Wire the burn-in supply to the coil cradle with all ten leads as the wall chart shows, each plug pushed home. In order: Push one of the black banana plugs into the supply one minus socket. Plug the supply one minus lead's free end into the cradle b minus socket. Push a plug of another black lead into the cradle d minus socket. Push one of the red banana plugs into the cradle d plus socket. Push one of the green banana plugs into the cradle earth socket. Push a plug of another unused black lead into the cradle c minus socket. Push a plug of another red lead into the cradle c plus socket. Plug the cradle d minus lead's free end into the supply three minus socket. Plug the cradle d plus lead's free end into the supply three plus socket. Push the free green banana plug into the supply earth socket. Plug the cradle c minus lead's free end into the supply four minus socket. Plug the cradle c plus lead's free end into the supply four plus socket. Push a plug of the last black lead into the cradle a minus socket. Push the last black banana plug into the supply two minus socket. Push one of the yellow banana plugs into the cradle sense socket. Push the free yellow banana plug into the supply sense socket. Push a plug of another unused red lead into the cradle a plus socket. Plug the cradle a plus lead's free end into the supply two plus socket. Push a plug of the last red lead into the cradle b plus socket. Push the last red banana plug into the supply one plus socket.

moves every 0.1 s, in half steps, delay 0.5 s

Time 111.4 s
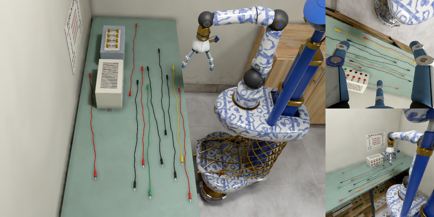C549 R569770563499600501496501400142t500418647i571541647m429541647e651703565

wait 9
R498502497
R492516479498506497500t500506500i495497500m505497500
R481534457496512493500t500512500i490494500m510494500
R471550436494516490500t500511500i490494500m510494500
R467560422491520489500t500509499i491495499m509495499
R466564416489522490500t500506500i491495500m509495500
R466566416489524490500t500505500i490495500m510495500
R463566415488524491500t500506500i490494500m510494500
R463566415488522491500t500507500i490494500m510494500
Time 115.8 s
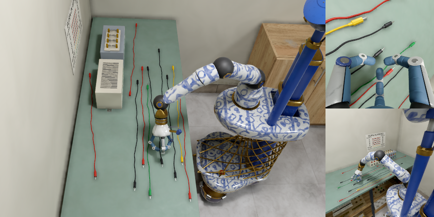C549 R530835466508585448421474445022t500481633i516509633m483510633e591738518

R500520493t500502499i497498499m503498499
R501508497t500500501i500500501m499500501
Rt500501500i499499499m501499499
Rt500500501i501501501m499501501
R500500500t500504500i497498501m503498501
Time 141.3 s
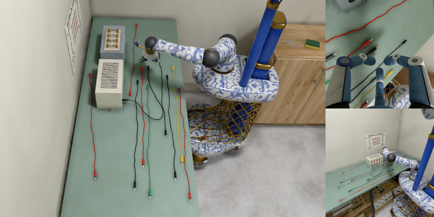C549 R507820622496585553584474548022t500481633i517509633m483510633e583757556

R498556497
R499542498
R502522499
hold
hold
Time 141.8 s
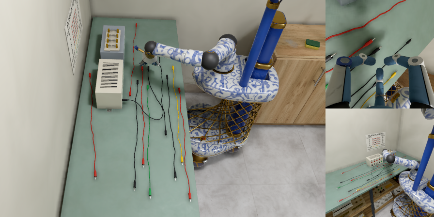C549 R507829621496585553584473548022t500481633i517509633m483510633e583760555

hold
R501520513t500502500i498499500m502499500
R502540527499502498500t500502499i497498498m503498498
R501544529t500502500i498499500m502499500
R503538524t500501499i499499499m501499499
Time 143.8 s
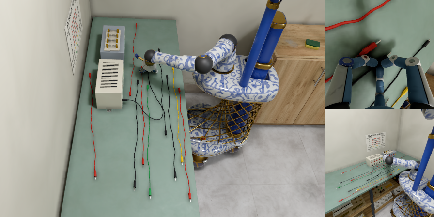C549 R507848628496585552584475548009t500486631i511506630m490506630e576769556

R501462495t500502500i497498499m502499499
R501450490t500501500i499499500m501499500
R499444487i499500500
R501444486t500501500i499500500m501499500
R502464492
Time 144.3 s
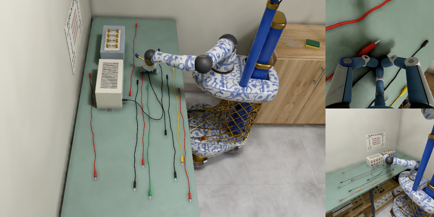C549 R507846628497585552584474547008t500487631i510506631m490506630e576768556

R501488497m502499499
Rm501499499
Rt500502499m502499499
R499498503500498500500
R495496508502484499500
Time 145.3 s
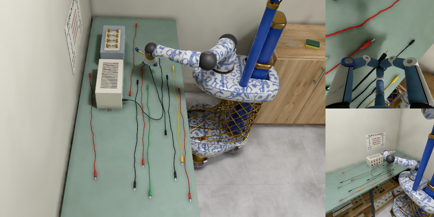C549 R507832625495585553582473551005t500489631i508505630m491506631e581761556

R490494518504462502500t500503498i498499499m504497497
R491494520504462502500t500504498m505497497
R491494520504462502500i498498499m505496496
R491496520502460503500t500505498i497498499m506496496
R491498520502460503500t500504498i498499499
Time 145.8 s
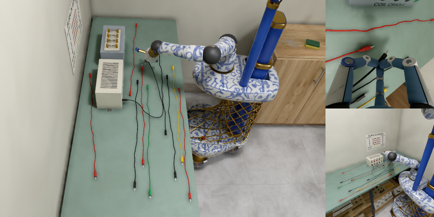C549 R504831629477583551562472573003t500489632i506504629m491506631e584753557

R490498522502462503500t500505497i497498499
R489500521502462503500m507495495
R492500521501462502500
R491500520501460502500
R488498519500460504500
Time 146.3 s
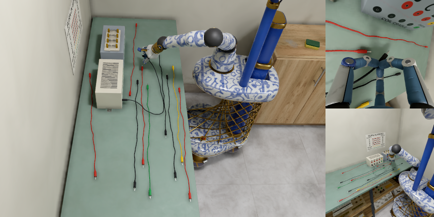C549 R501830634459581542533470590002t500490632i505503629m491506632e584736569

R486498520499460505500
R486500520499460505500
R488504519499460503500
R487506517499462503500
R485508518498462504500
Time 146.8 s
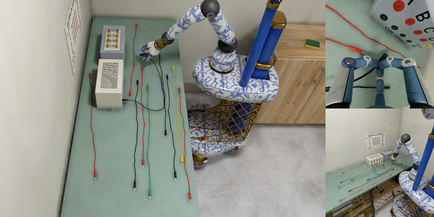C549 R498830639445579527500468595002t500490632i505503630m492506632e579717602

R483514518497464502500
R471524518497478502500
R459532513
R455538506497498499500t500505497m506496496
R462536502
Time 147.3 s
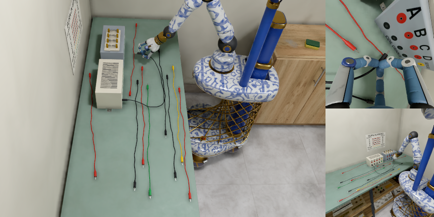C549 R494830644435576507469466589002t500490632i505503630m492506632e578714633

R477524500i496498498m507495495
Rt500506497
Rt500505497i497498499m506496496
Rt500504497i498499499m505496496
R498500501
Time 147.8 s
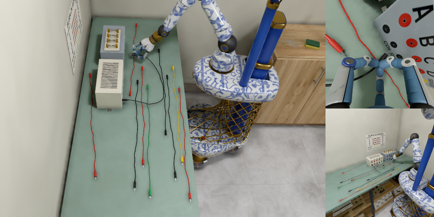C549 R483838646434575497457467584002t500490632i505503630m492506632e570723649

R490496499501504502500
R482494497499508503500
R481494495499506503500
R484498500
R486500499
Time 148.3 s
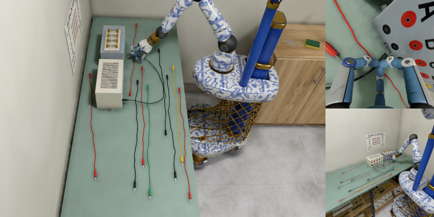C549 R482839646434575497458467584002t500490633i505503630m492506633e568724649

R487500498
hold
hold
hold
R498500501499498514500t500507495i494497496m509494493e496506500
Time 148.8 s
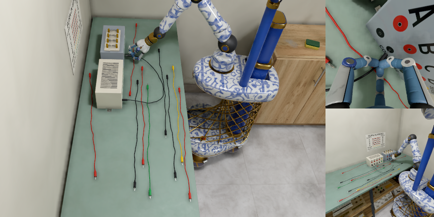C549 R478838646433574499461466586002t500490633i505503630m492506633e567724646

R498502501500496528500t500511493i490494493m513492489
R498502501499496533500t500511492i490494492m514491488
R498500504499496533500
R494500501499496526500i490494492
R488500500499498517500
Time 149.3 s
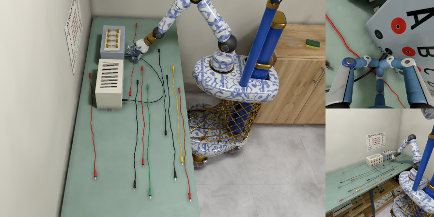C549 R477838646432573499462466586002t500490633i505503630m492506633e566725646

R486500499t500513491i488493490m516490486
R483500499t500514489i487492488m518489484
R478498499t500515488i485491486m519488482
R474498499
R477498500i486492487
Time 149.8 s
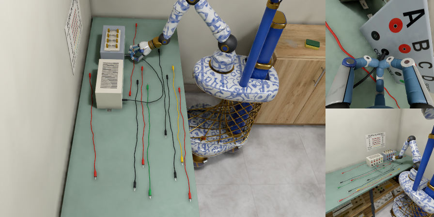C549 R476838646416554495468457585001t500490633i505503630m491506633e562730650

hold
hold
hold
R498498501t500516489i486492488m519489483
R508498502t500510492i492496493m514492488
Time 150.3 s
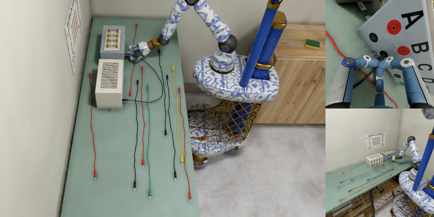C549 R474838646415552495469457585001t500489633i504502629m491505633e561731650

R510500501t500500497i503502499m502499495
R508500502t500492499i511507502m493504499
Rt500491500i512507503m491504500
Rt500491501m491505502
Rt500497500m496502501
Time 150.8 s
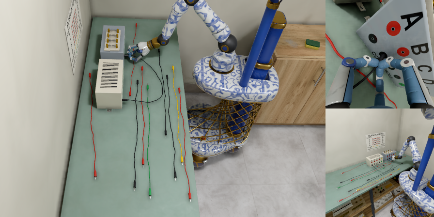C549 R474838646415552495469457585001t500490633i504502630m491505633e561731650

R502496499
R514482501499500491500t500501500m501500500
R532466502501500483500
R547454504502500476500
R552456509501502471500
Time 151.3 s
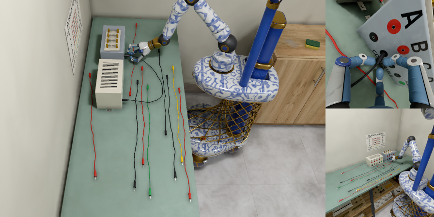C549 R475838646415552495469457585022t500480633i515509632m483510632e561731651

R544468511501512474500
R534482510500522477500
R526492508500528477500
R525494511498532478500
R525494511497534479500
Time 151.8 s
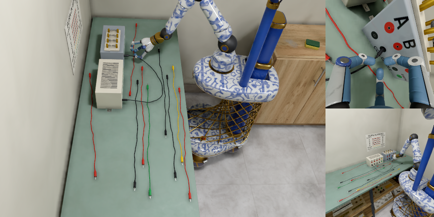C549 R482831647422562496464461585022t500481632i516509633m484510632e570723648

R526494512497534479500
R526496512495534480500
R526498512494536483500
R526502512495536484500
R526502512496536486500
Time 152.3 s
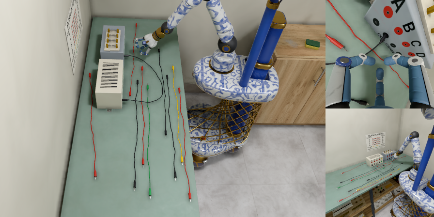C549 R491828650437577510476468592022t500481632i516509633m484510632e578714637

R527504514496538489500
R528506516496538489500
R528508516495538491500
R528508516497538495500
R530508515498538497500
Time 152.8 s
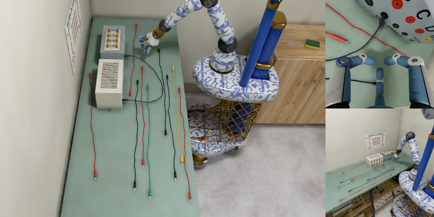C549 R499827653455587523501475597022t500481632i516509633m484510632e579713620

R529508513501538497500
R529512513502538499500
R527512514505538501500
R528512516507538503500
R529514513508538502500
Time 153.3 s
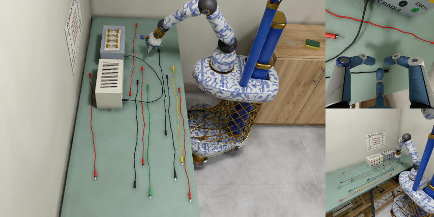C549 R507829658471591531533479592022t500481632i516509633m484510632e577717608

R529514513508538502500
R526514512510536501500
R527514514510536501500
R523514512510532501500
R514508508507520500500
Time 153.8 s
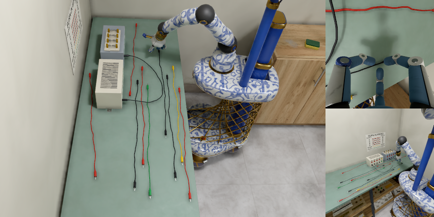C549 R515832662482589541563478575022t500481632i516509633m484510632e574723597

hold
hold
hold
R503522512t500505500i496498500m504497500
R505544527t500502499i497498498m502498498
